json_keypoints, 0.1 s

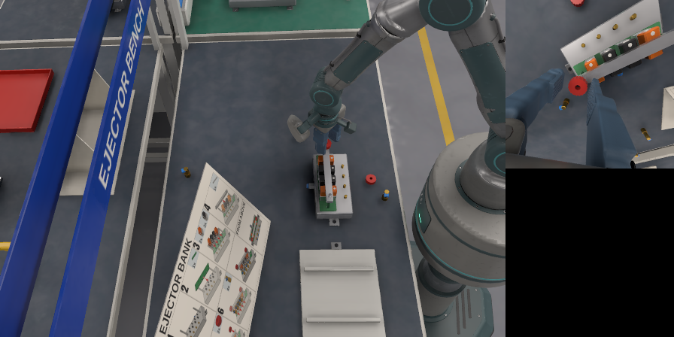R 460 -92 110, 0 -1 -100, 57 82 0, 42. Base. Camera 442 728 1227, 15 -54 -83, -98 -18 -6
{"arm": {"points": [459.4, -91.7, 230.2, 442.1, -118.1, 110.3, 477.3, -66.8, 110.0]}, "base": [0.0, 0.0, 0.000]}

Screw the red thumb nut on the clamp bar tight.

{"arm": {"points": [450.8, -88.3, 230.0, 448.3, -119.9, 110.2, 454.2, -57.8, 109.9]}, "base": [-0.1, 0.2, 0.000]}
